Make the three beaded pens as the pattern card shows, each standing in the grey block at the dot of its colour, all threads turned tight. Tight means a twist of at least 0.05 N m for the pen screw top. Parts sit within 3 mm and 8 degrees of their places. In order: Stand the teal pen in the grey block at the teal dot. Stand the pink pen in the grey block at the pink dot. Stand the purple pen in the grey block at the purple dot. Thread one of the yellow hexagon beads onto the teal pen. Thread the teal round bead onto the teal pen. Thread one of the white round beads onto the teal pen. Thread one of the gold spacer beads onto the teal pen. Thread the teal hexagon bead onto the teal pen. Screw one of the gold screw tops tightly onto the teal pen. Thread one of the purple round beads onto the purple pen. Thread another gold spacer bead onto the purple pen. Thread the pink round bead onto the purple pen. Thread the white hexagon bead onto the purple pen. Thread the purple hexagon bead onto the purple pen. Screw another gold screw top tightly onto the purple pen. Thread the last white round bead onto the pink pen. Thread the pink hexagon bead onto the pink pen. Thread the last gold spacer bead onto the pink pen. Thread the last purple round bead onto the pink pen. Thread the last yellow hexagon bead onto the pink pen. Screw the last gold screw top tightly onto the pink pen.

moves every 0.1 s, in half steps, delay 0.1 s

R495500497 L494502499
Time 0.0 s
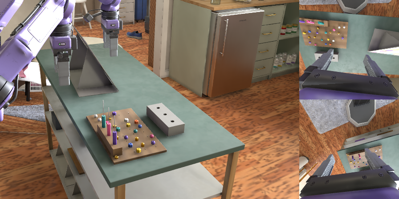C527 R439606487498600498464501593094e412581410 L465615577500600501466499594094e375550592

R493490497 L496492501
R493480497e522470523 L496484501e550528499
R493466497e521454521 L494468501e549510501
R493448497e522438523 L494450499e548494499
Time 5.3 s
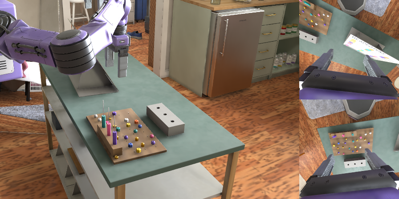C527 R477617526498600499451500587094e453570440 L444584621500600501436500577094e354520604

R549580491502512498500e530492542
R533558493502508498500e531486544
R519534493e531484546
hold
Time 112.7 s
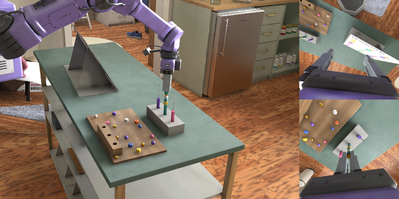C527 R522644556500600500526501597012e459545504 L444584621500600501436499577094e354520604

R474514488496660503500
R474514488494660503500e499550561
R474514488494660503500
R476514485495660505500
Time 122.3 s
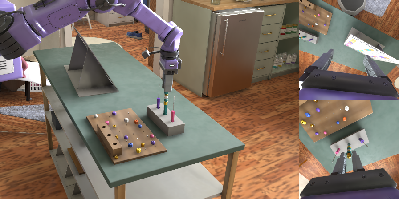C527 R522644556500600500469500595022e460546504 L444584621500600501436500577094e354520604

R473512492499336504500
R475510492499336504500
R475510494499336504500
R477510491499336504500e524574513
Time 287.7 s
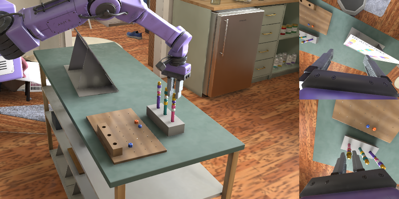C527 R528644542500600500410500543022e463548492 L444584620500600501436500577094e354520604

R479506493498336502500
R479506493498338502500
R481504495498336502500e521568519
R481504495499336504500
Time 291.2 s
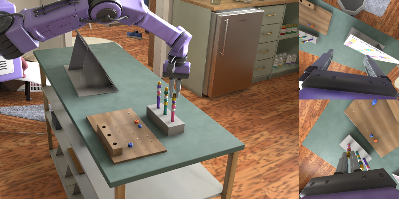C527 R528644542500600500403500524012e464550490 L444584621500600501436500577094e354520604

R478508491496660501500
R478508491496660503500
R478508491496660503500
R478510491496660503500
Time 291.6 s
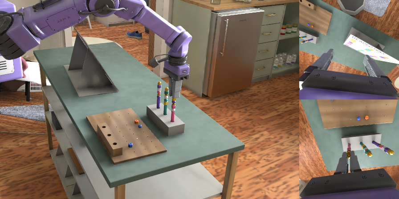C527 R528644542500600500458500591012e461546496 L444584621500600501436500577094e354520604

R477510491496660503500
R477510491496660503500e504546568
R477510491496660503500e507550564
R478512489496660503500
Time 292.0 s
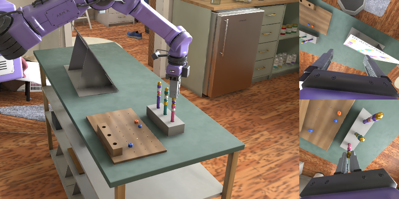C527 R528644542500600500544500590012e458544503 L444584621500600501436500577094e354520604

R478512489496660503500
R478512489497662505500
R478512489497662505500
R478512489497662505500
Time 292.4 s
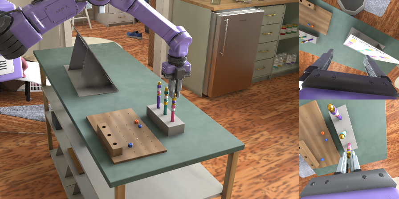C527 R528644542500600500598500522012e456543510 L444584621500600501436499577094e354520604

R478512489496654503500
R478512489496612503500
R478512489497564505500
hold
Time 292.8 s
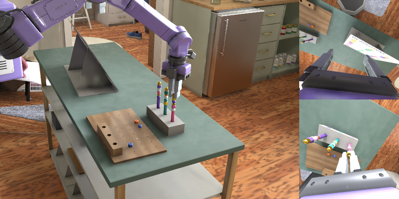C527 R528644542500600500579500439012e453544517 L444584621500600501436500577094e354520604

hold
hold
hold
R478512487499452504510
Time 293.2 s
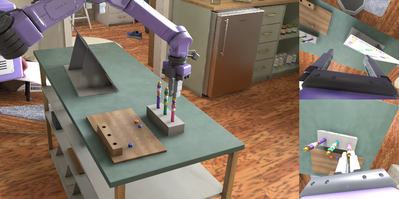C527 R528644542500600500575500434012e453544517 L444584621500600501436500577094e354520604

R478510487499402504500
R478510487501360504500
R476512487501344504500
R476514487501340506500
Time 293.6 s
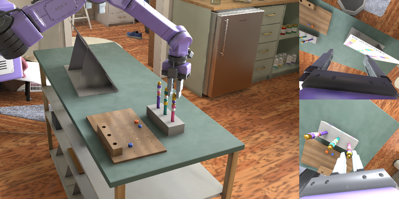C527 R528644542500600500595500469022e454543514 L444584621500600501436500577094e354520604

R478512489499340506500
R478510491499340504500e539560478
R478510491499338504500
R476510489501338504500
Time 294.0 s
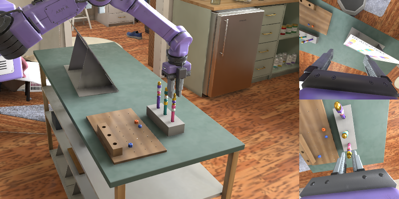C527 R528644542500600500584500554022e457543508 L444584621500600501436500577094e354520604

R476510489499338506500
R477510491499338506500
R477510493499338504500
R477510493499338504500
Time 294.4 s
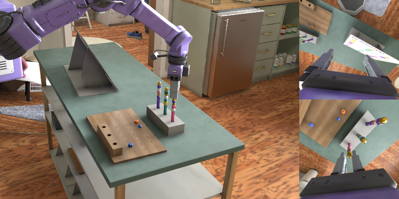C527 R528643542500600500510500599022e460544500 L444584620500600501436500577094e354520604

R477510491499338504500
R478508491499338504500
R478508491499336504500
R481508493498336502500
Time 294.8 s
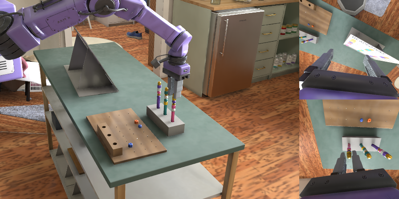C527 R528644542500600500429500571022e462547494 L444584621500600501436500577094e354520604

R481508495498336502500e525570508
R481506495498338502500
R481506493499338504500
R481504493499338504500
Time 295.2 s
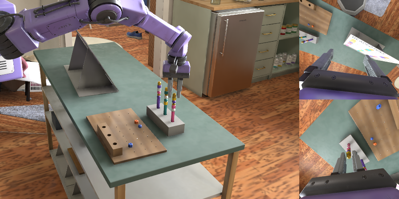C527 R528644542500600500401500489022e465551488 L444584621500600501436500577094e354520604

R481506495498336502500
R481504495500336502500
R479506495500336502500e516562528
R481504497500336502500e515560532
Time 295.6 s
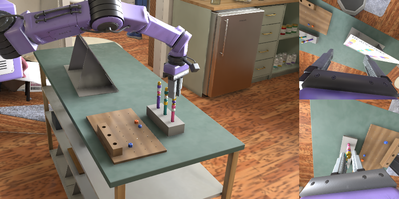C527 R528644542500600500446500416022e466556483 L444584621500600501436500577094e354520604

R481506495498336502500e513560534
R481504497498334502500
R480504499498342502500
R480504499498384502500
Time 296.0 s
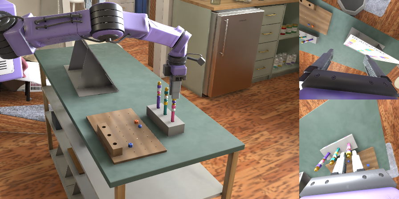C527 R528644542500600500532500405022e467561479 L444584620500600501436500577094e354520604

hold
hold
hold
R480504499498494502500
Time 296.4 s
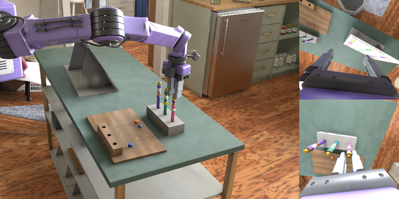C527 R528644542500600500572500431022e468563478 L444584621500600501436500577094e354520604

hold
hold
hold
R477504497498546502478
R477504497498596500500
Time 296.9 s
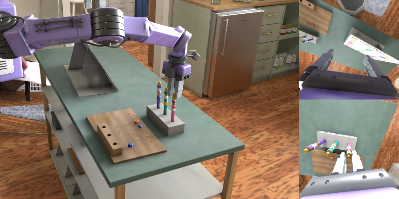C527 R528644542500600500573500431018e468563478 L444584621500600501436500577094e354520604

R479504497498636500500
R479504497496650501500e502506572
R479504495496656501500
R479506495496658503500
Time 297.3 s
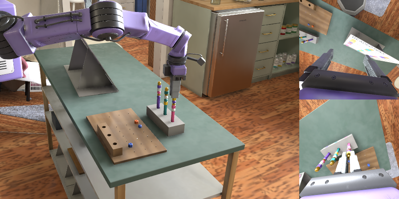C527 R528644542500600500509500400012e467560480 L444584621500600501436500577094e354520604

R481506495496658501500
R481506493496658501500
R479506493496658501500
R479506493496660501500e501512577
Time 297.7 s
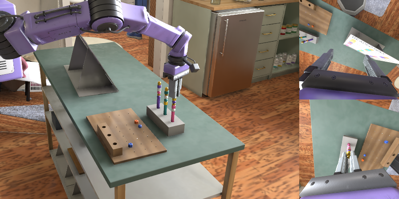C527 R528644542500600500421500439012e466554485 L444584621500600501436500577094e354520604

R479506493496660503500
R479506493496660503500
R479508493496660503500
R479508493496658501500
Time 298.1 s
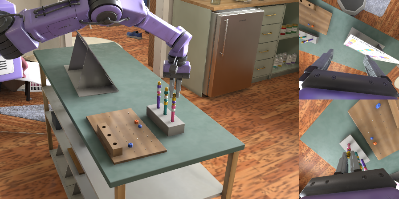C527 R528644542500600500401500513012e464551488 L444584621500600501436499577094e354520604

R479508493496658501500
R479508493496660503500e499530577
R478510491496660503500e503536574
R478510491496660503500e502538572
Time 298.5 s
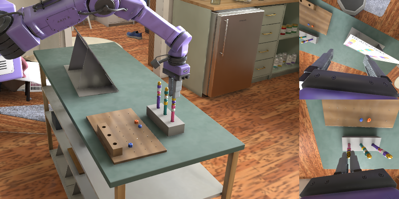C527 R528644542500600500448500585012e462547495 L444584621500600501436500577094e354520604

R478510491496660503500e502540572
R478510491496660503500
R478510491496660503500
R478512489496660503500
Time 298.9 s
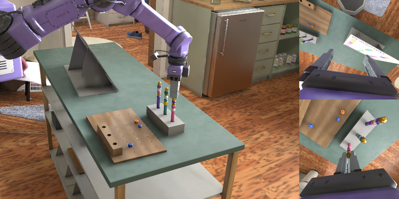C527 R528644542500600500544500590012e459544503 L444584621500600501436500577094e354520604

R476512489497660505500
R476512489497662505500
R478512489497662505500
R478512489495662505500e506560554
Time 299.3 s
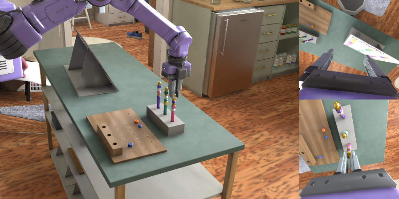C527 R528644542500600501595500533012e457543508 L444584621500600501436499577094e354520604

R478512489495662505500
R478512489496654503500
R478512487496612503500
hold
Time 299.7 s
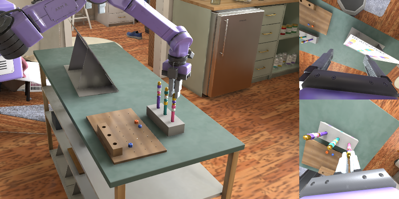C527 R528644542500600500586500449012e454543514 L444584621500600501436499577094e354520604

R478512487499526504500
hold
hold
hold
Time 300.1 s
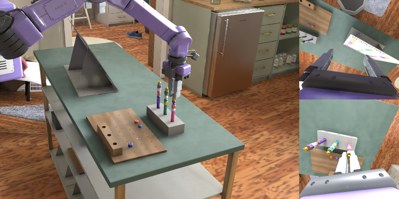C527 R528644542500600500575500434012e453544516 L444584621500600501436500577094e354520604

R478512487499450504510
R478512489499400504500
R478512489499360504500
R478512487499346504500
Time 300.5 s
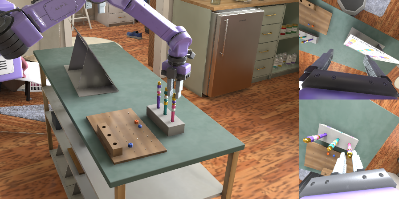C527 R528644542500600500591500460022e454543515 L444584621500600501436500577094e354520604

R478510489499342504500
R478510489499340506500
R478510489499338506500
R478512489499338506500
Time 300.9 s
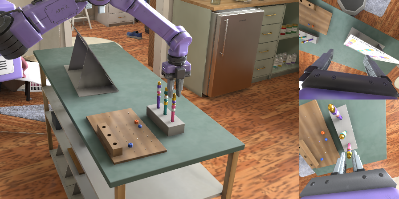C527 R528644542500600500590500544022e456543509 L444584621500600501436500577094e354520604

R476512489501338504500
R477512491501338504500
R477510491499338504500
R477510491499338504500e537570491
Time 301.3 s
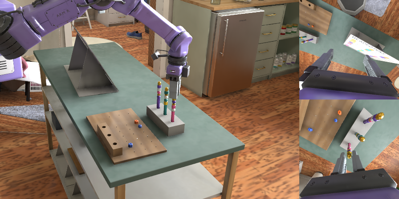C527 R528644542500600500521500598022e459544502 L444584621500600501436500577094e354520604

R479508493499338504500
R479508493499338504500
R480508491499338504500
R479508493499336504500
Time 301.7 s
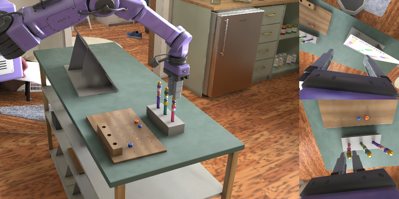C527 R528644542500600500437500578022e462546495 L444584621500600501436500577094e354520604

R479506493498336502500
R479506493498336502500
R479506493498338502500e524570515
R481506493498338502500
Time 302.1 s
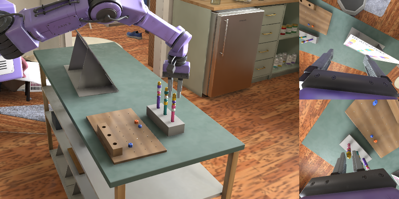C527 R528644542500600500400500500022e464550489 L444584621500600501436500577094e354520604

R481506495498338502500
R481506495498336502500
R481504497498336502500
R481504495498336502500
